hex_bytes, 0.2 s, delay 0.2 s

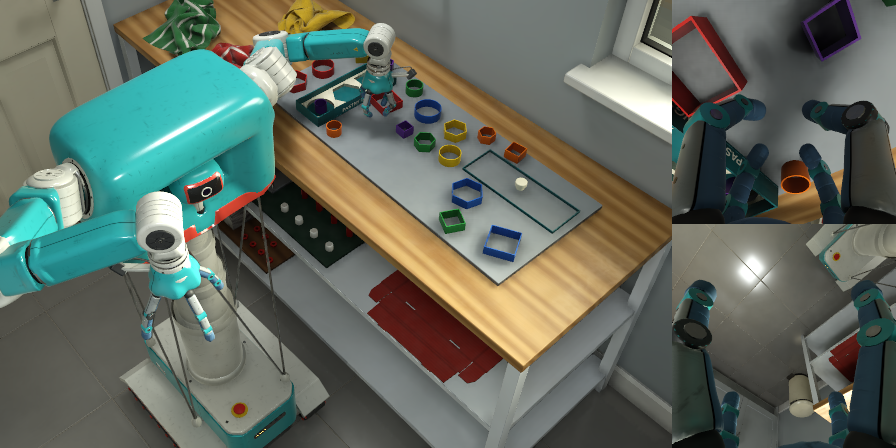R -270 1071 772, 0 100 0, 74 0 67, 126, tips 0 -73 123, 72 0 123, 0 72 123, -72 0 123. L 89 1383 1653, -1 100 0, 76 1 -64, 44, tips 0 29 123, 29 0 123, 0 -29 123, -29 0 123. Base. Camera 1459, -1 75 67, 100 2 0

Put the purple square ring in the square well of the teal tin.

80080080080080080000080080080080080080080080080080080080089295283C7F77F78FDA66800800800800800800800800800800800800800800800
